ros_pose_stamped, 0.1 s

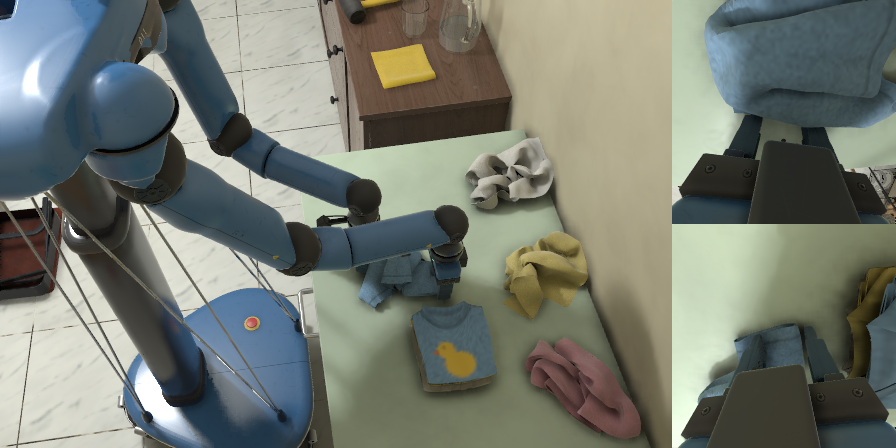R 567 -117 817, 0 0 -100, 0 -100 0, 50. L 411 -21 815, 0 0 -100, -36 -93 0, 50. Base. Camera 297 -898 2172, 4 58 -81, 99 -13 -5
right_pose: {position: {x: 0.5666, y: -0.1165, z: 0.8170}, orientation: {x: -1.000, y: -0.002, z: 0.000, w: 0.001}}
right_gripper: {position: 0.0501}
left_pose: {position: {x: 0.4111, y: -0.0211, z: 0.8148}, orientation: {x: -0.984, y: 0.181, z: -0.001, w: 0.002}}
left_gripper: {position: 0.0497}
base: {forward: 0.0000, left: 0.0000, turn_left: 0.000}

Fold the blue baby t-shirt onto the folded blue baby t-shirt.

right_pose: {position: {x: 0.5668, y: -0.1165, z: 0.8137}, orientation: {x: -1.000, y: -0.002, z: 0.000, w: 0.001}}
right_gripper: {position: 0.0471}
left_pose: {position: {x: 0.4123, y: -0.0212, z: 0.8135}, orientation: {x: -0.984, y: 0.181, z: -0.001, w: 0.002}}
left_gripper: {position: 0.0467}
base: {forward: 0.0001, left: 0.0002, turn_left: 0.000}
